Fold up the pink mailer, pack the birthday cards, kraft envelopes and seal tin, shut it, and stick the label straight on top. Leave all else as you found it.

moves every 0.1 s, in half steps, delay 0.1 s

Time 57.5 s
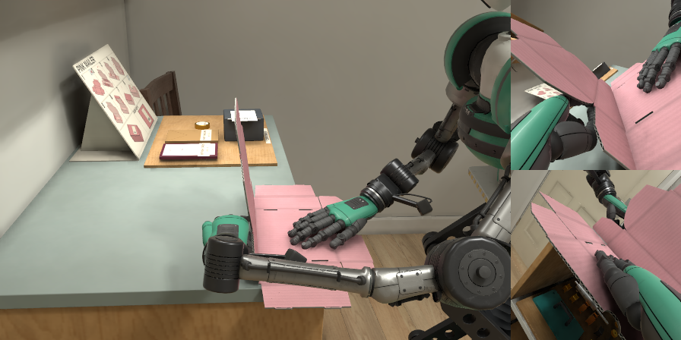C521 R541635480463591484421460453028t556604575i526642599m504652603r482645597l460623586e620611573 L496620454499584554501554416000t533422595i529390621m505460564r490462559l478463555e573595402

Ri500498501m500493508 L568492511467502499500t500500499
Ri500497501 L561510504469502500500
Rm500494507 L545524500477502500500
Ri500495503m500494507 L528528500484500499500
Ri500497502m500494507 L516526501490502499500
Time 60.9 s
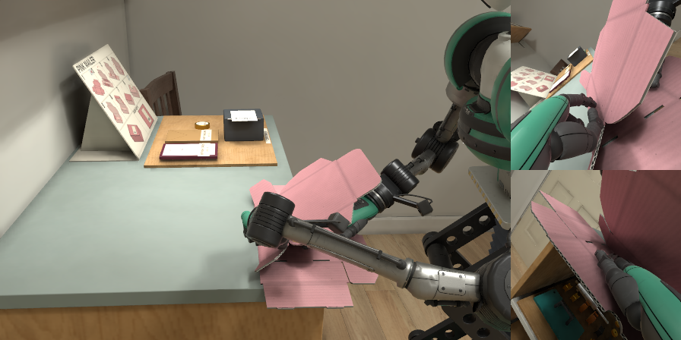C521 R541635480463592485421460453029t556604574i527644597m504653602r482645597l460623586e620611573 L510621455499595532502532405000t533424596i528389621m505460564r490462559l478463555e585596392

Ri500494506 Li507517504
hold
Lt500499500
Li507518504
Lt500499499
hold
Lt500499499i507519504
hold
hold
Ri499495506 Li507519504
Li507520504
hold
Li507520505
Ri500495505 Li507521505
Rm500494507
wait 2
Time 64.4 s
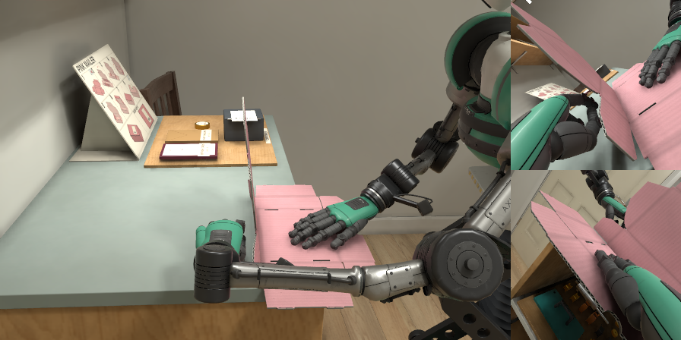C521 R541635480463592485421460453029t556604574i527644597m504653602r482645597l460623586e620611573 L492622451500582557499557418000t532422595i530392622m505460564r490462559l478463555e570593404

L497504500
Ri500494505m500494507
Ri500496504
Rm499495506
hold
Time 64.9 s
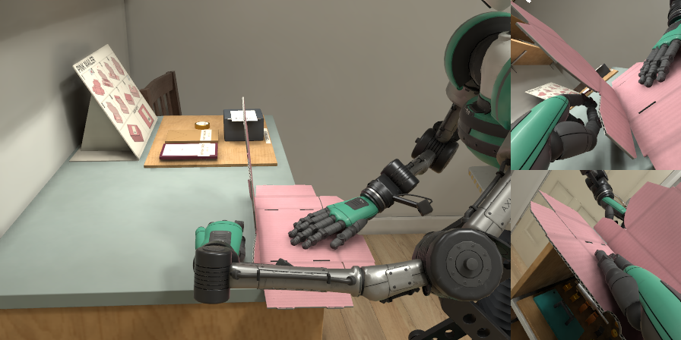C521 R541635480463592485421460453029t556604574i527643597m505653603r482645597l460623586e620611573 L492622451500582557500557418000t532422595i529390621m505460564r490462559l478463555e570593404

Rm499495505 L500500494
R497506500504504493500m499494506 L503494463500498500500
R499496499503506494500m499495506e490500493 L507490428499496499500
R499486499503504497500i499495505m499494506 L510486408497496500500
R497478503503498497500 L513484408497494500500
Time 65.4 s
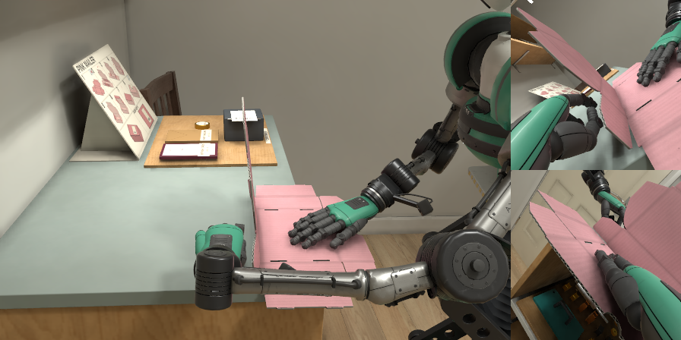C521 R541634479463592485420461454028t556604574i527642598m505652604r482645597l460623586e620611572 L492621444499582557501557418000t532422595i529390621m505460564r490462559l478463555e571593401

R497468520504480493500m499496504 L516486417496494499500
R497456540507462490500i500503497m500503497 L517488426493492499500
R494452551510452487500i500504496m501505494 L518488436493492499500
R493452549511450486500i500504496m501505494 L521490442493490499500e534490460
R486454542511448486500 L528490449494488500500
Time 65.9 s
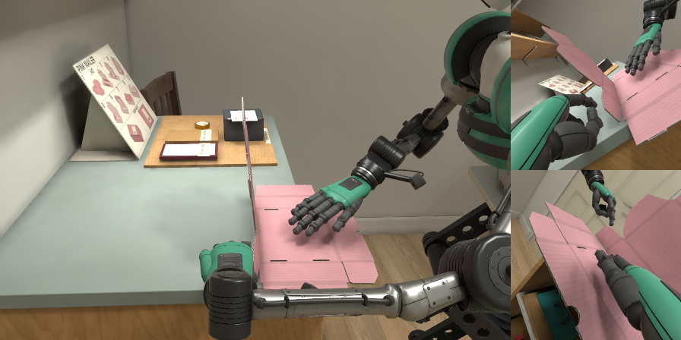C521 R541626485471594484431467436027t556604574i526641599m504650605r482645597l461623586e611602584 L496618423496585553506553416000t532422595i529390621m505460564r490462559l478463555e576589391

R477456531511448486500 L538492459494486500500
R462458518514450486500 L554492477497484500500
R451462504516450487500 L565492492500482500500
R442464496516448487500 L575494499501480499500
R439466490517448489500 L579494503501480499500
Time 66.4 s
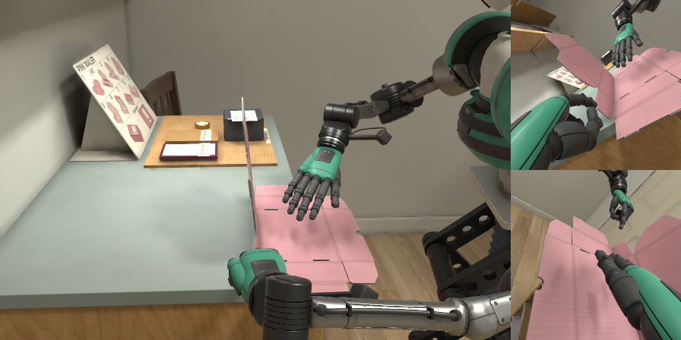C521 R534616492489599488464484408029t556604574i526643597m505653602r482645597l461623586e592583591 L507615414489587549518550415000t532422595i529390621m505460564r490462559l478463555e594591381

R438466489517450489500 L581494504501480499500
R445470490516454490500 L575494504500480500500
R466478494508470494500 L549498501
L521500501501496499500
R499500501500498500500
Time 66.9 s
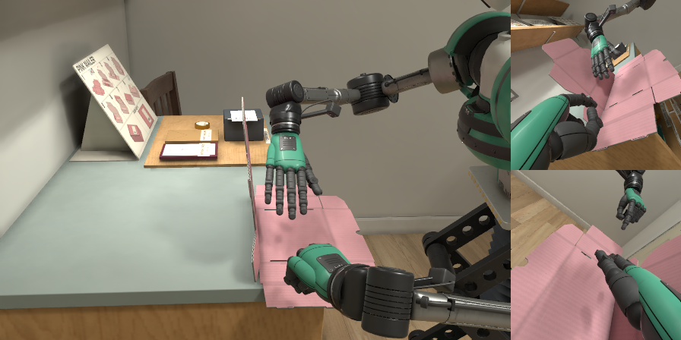C521 R521609490500600499503499400029t556604574i526643597m505653602r482645597l461623586e573574576 L525614414481587546532550420000t532422595i529390621m505460564r490462559l478463555e620595381

hold
hold
hold
R500500500
L500498500
L503498500
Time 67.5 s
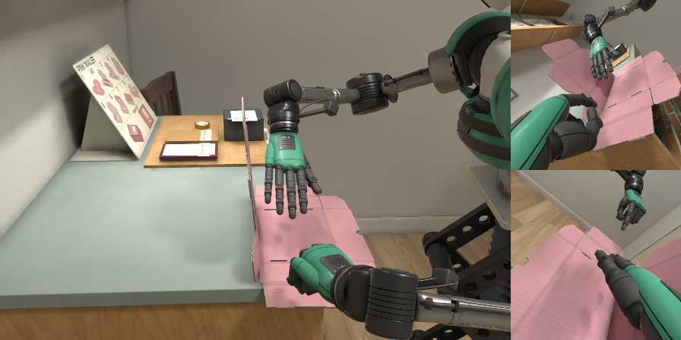C521 R521609490500600499504499400029t556604574i526643597m505653602r482645597l461623586e573574575 L525614414481586547532550420000t532422595i529390621m505460564r490462559l478463555e620595381

hold
hold
hold
hold
Rt510492504i498495505m499493507r501498502
Rt522467521i494484516m499456523r501475518l500492507
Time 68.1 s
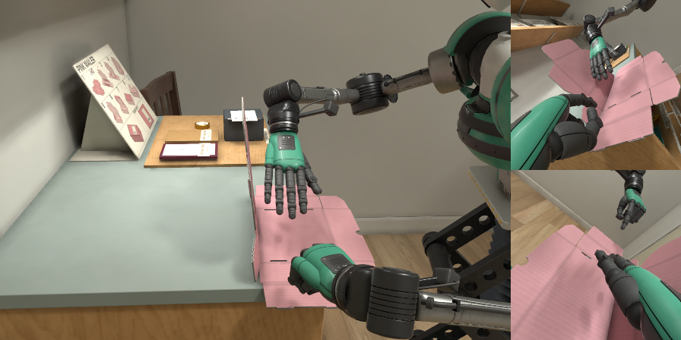C521 R521609490500600499503499400029t556604574i526643597m505653603r482645597l461623586e573574575 L525614414481586547532550420000t532422595i529390621m505460564r490462559l478463555e620595381

Rt513438538i491475521m500410509r504430520l506458519
Rt479416544i492474517m502407469r507405484l515425500
Rt441417528i495477512m502443450r506428451l516432470
Rt451446511r504470453l504463458
Rt469473498r501496478l505492476
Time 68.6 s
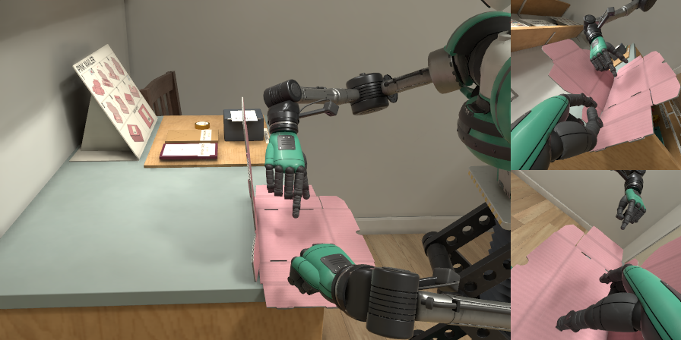C521 R521609490500600499503499400057t535504626i515607623m506545581r490541579l473541577e573574575 L525614414481586547532550420000t532422595i529390621m505460564r490462559l478463555e620595381

Rm500499496r500500493l504500491
Rt494496499l503500496 B500499501
B495500511
B486501529
B477502546
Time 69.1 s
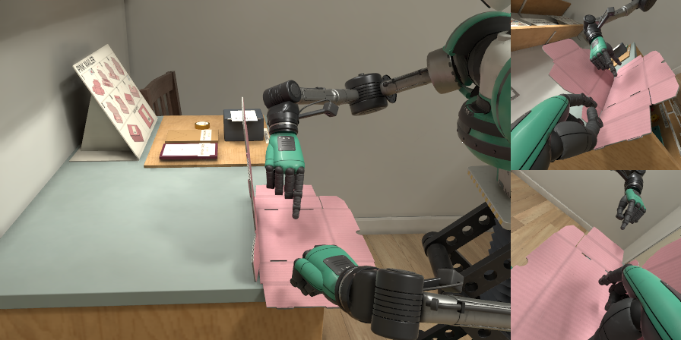C521 R521609488501600499505499400072t516487623i515605624m506543574r490540566l479539560e573574575 L527614412481587546534550420000t532422595i529390621m505460564r490462559l478463555e621595381

R508494494501500501500 B472502554
B473502552
R501500501 L501498501 B480502540
B491501520
hold
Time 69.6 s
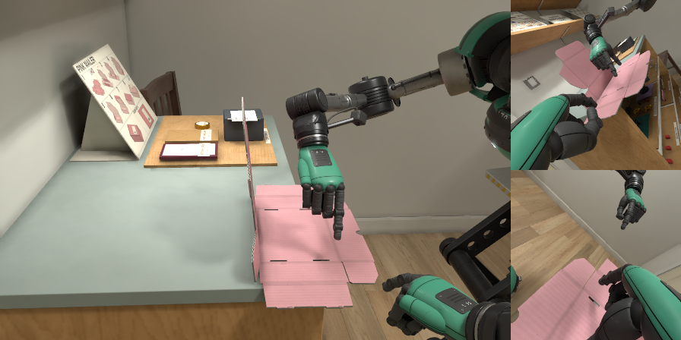C521 R537608467500600500522500402071t515488623i515605624m506543574r490540566l479539560e571574561 L555613393473586543546551427000t532422595i529390621m505460564r490462559l478463555e651595378

hold
hold
hold
hold
hold
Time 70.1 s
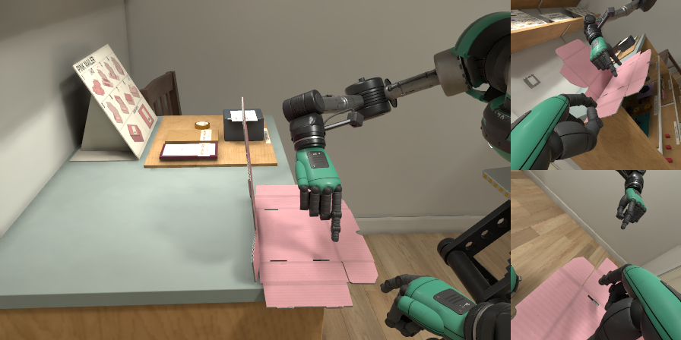C521 R535609467500600499522499402071t515488623i515605624m506543574r490540566l479539560e571574560 L553614393473586543546550427000t532422595i529390621m505460564r490462559l478463555e652595378

hold
hold
hold
hold
R490502518500504500500t500507501i500495501 L514506542503496503500
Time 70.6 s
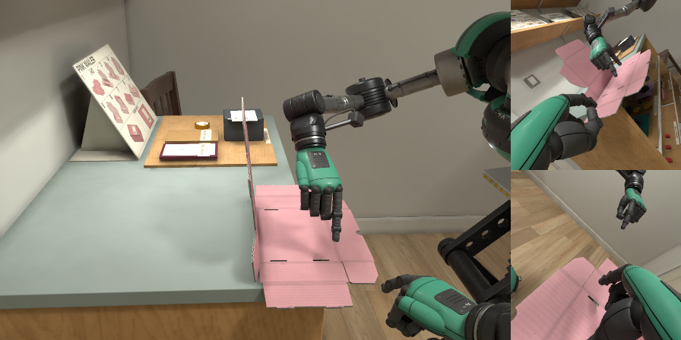C521 R535609467500600499522499402071t515488623i515605624m506543574r490540566l479539560e571574560 L553614393473586543546550427000t532422595i529390621m505460564r490462559l478463555e652595378

R476506538500508500500t500512501i500490501 L524514586506492506500
R472506551500510500500t500514501i500491501 L532518612508488506500
R472506551500510500500i500494500 L532514612508488506500
R472506548500512500500t499500500i500496501 L532516609508488506500
R470506547500512500500t500508501i501482501m501500498r500500498l500501498 L532518606507490507500e562508562
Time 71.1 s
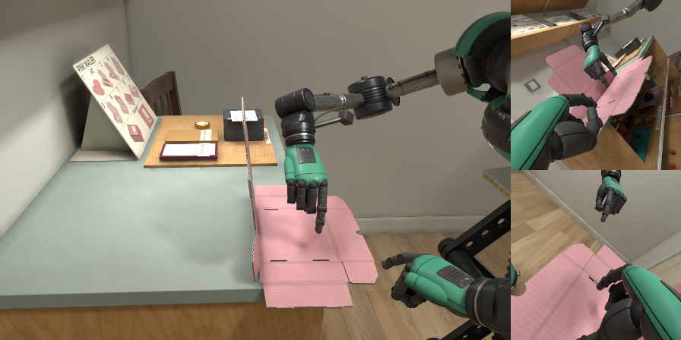C521 R529610477500600499515499401050t516503625i515594625m506543574r490540566l479539560e573574565 L560617416466583545550556434000t532422595i529390621m505460564r490462559l478463555e664600389

R470506547500510500500t500499499i500497500m501500500r500500501l500501500 L532518606508490506500e561502564
R473508547500510500500t500497498m500500501r500500501 L531518607508490506500e558498569
R473506544500510500500t499495498i499507499l500500501 L528520607508488508500e552496575
R477510540501508501500t500501500i500498500 L525526605508488508500e548492571
R484514527501506501500t500502500i500501500 L517538599508490508500e535488544
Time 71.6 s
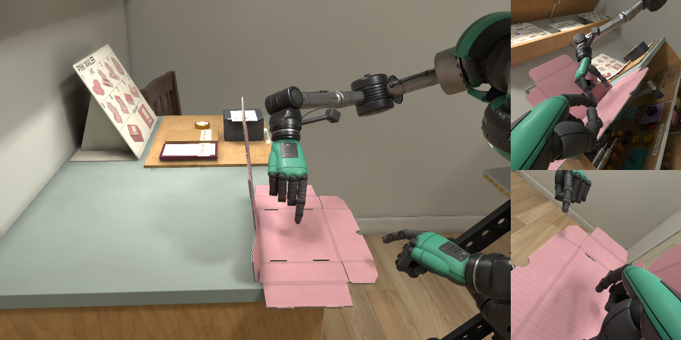C521 R522612489500600499505499400050t515501624i515590625m506543574r490540566l478540560e576574571 L567622444457577546552563443000t532422595i529390621m505460564r490462559l478463555e679601407

R492514514 L510546592510492510500e518490521
R494516506 L504558586511492508500e507498516
R499518501500500500500 L500562582510490507500e496508516
R500518500 L494558579508490508500e484516513
R501522501 L490552575507492507500e477522514
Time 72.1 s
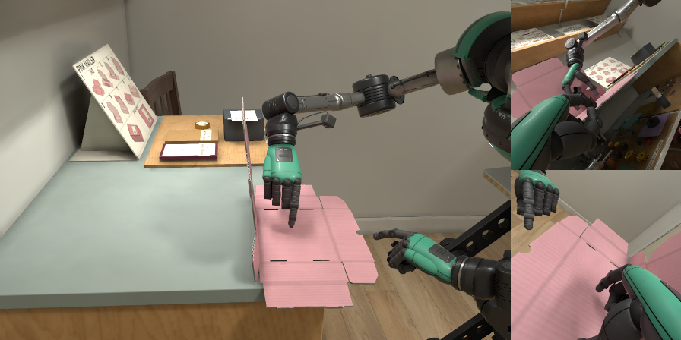C521 R520616491500600499503499400048t515503624i515590626m506543574r490540566l478539560e577575573 L568635467447570548552571453000t532422595i529390621m505460564r490462559l478463555e684600415

R500522500 L479532561506496506500e470526513
R500522500 L467510544
R501522499 L462498533
R500528500 L463492528499500499500
R501530501 L475474517494500494500e470512473
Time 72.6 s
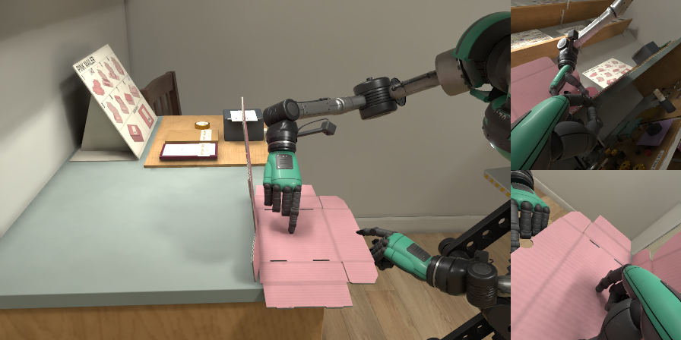C521 R520619491499600499503499400049t515502624i515590625m506543574r490540566l478539560e577576573 L562640479443567549551575457000t532422595i529390621m505460564r490462559l478463555e676606417

R500530503i500502500 L484450504492500492500e484502473
Ri500503500 L484434499489500486500e503504523
Rt500503500 L479432496484500479500e501512569
Ri499504500 L466440491480500475500e473524569
L452446489477502475500i500494498e431534532
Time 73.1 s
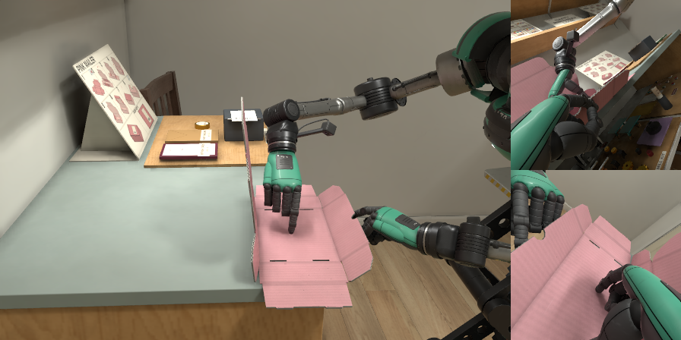C521 R520620491499600498503498400050t515501624i515589625m506543574r490540566l478539560e577577572 L558627481452577541558563449000t532422595i529395623m505460564r490462559l478463555e672609420

Rt500503501i500504500 L442458487479508476500i500493498e390540489
L432470486479512476500i500493497e359534457
L426486486479516476500i498493497e350522455
L425502487479518479500
L436512490484514484500i497492497
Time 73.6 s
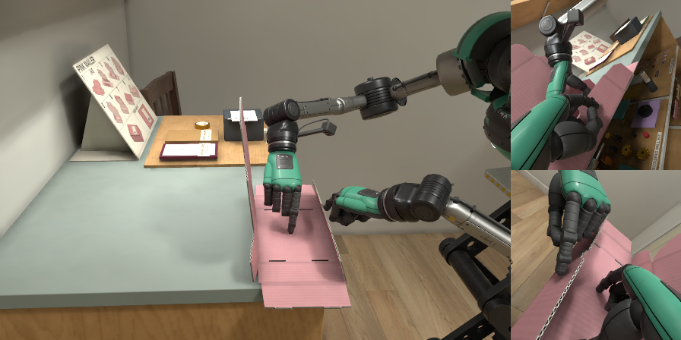C521 R520619491499600499503499400049t515502624i514589626m506543574r490540566l478539560e577576572 L544620478472592529562540433000t532422595i531393622m505460564r490462559l478463555e645616417

Rt501503501i501505500 L453520493490506490500i496493497
Ri501505499 L473520496
R501530501 Li495496499
Ri501500500 Li494496499
Rt502508500i501493501m500500498r500500498l501500499 Li493498500
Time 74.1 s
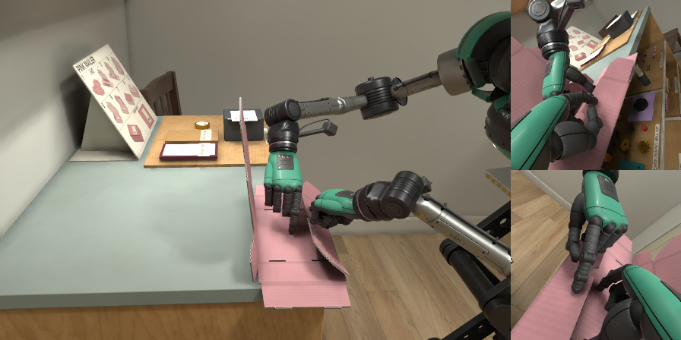C521 R520620491498600499503500400051t513502625i515592625m506543574r490540566l478539560e577576572 L538622477477594527559535427000t532422595i534386619m505460564r490462559l478463555e631616415

Rt502513500i501488501m500500497r500500497l501500497 Li492499500
Rt502512500m500500497r500500497 Li491500501
Rt502510501i501490501m500500497r500500497l501500497 Li490501501
Rt502508501i501493501m500500497r500500497 Li489501501
Rt502507501i501494501m500500497r500500497l500500498 Li489503502
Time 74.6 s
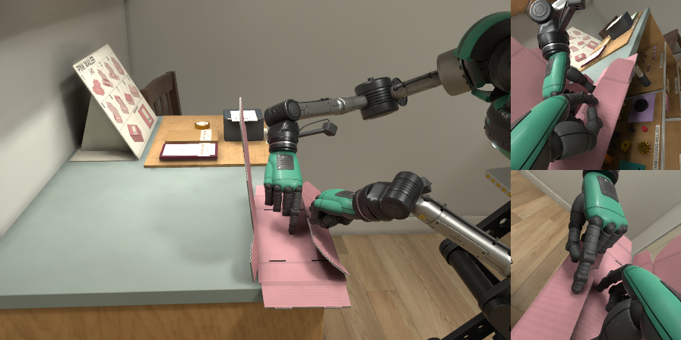C521 R520620491498600499503499400051t513501624i514591625m506543570r490540562l479540556e577577572 L538622477477593527559536427000t532422595i534386620m505460564r490462559l478463555e631616415

Rm500500497r500501498l500500498 Li488503502
Rt502509501i501492501m500501498l500501498 L486514497494496494500i488504502
Rt502511500i501490500m500501498r500501498 Li488505502
Rt502512500i501489500m500501498l500501498 Li487505501
Ri501488500m500500497r500501498 L487516496
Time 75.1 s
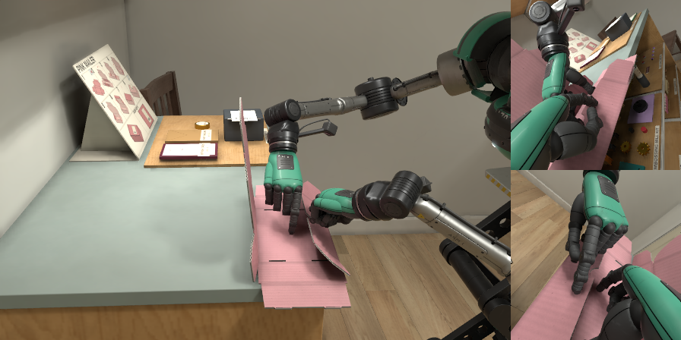C521 R520620491498600499503499400051t513501624i514591625m506544566r490541559l479541553e577577572 L538621477477593528558536427000t532422595i532388621m505460564r490462559l478463555e631616415

Rt502510501i501491501m500500497l500501498 Li486505502
Rt502508501i501493501m500500499r500501499l500501499
Rt502506501i501495501m500500501r499501500l500500501 Li487506502
Rt502505501i501496501m500500503r500500502l501499502 Li487506502
Rt502504501i501497501m500499504r500499503l501499503 Li487507502
Ri501497500m500499504r500499503l501499503 Li487508502
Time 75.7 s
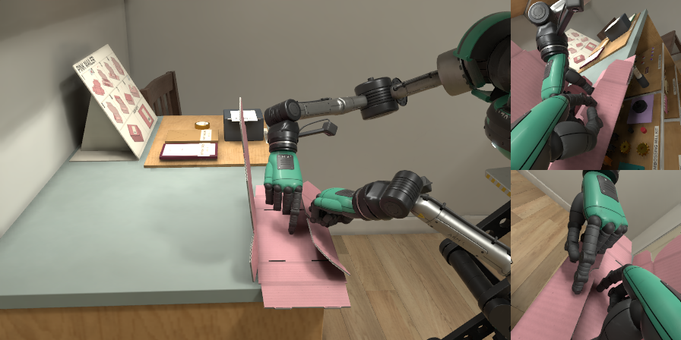C521 R520620491498600499503499400051t513502624i514591625m506544565r490542558l478541553e577577572 L538621478477593528557536426000t532422595i530388620m505460564r490462559l478463555e631616415

Rt502506500i501495500m500500503
Rt502510500i501491500m500501500l500499500 Li487509502
Rt502509501i501493501m500501498r500501498l500501498
Rt502507501i501494501l500501498 Li487509503
Rt502505501i501496501
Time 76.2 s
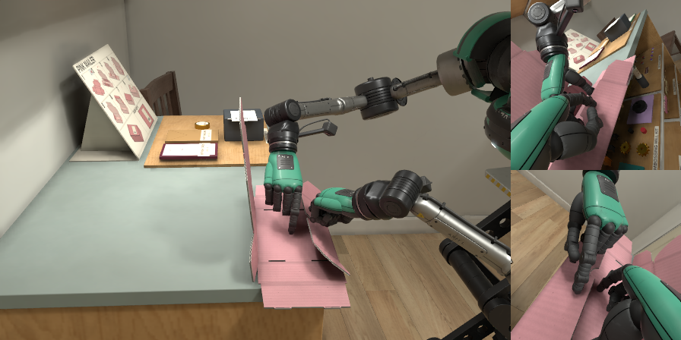C521 R520620491498600499503499400051t513502624i514591625m506544567r490541560l479541554e577577572 L538621478477593528557536426000t532422595i529388620m505460564r490462559l478463555e631616415

Rm500499501r500500501l500499501 Li488510503
Rt502504500i501497500m500499502r500499502l500499502
Rm500499503r500499502 Li488511503
Rr500500502l501500502
Rt502503501i501497501
Ri501498501m500500501r500500502 Li488511503
Rm500500502l500500501 Li488512503
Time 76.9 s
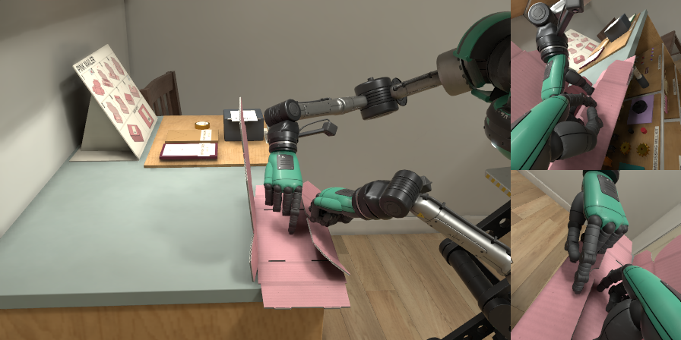C521 R520620491498600499503499400050t513502624i514591625m506543570r490541562l479540556e577577572 L538621478477593528557536426000t532422595i529389621m505460564r490462559l478463555e631616415

hold
Rt502502500l500499501 Li488512504
Rr500499501
Rm500500501 Li488512504
Li488512503
Rl500500501
hold
hold
Li488513503
hold
hold
Rr500500501
hold
hold
Li488513503
hold
hold
Li488514503
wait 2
Li488514504
